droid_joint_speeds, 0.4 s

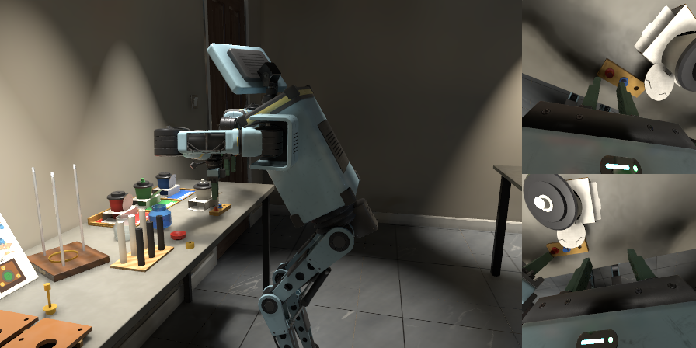R joints 128 41 -97 134 94 -85 93, 356 -139 150, 0 0 -100, -1 -100 0, 64. L joints 120 21 -101 122 85 -80 116, 358 39 83, 0 0 -100, 25 -97 0, 30. Torso joints 375. Base. Camera -297 1565 533, 28 -94 -21, -96 -28 -1

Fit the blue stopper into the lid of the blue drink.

[0.00, 0.00, 0.00, 0.00, 0.00, 0.00, 0.00, 0.41, -0.08, 0.00, -0.03, -0.02, -0.09, 0.01, 1.15, 0.73, 0.001, 0.000, 0.000, 0.000]
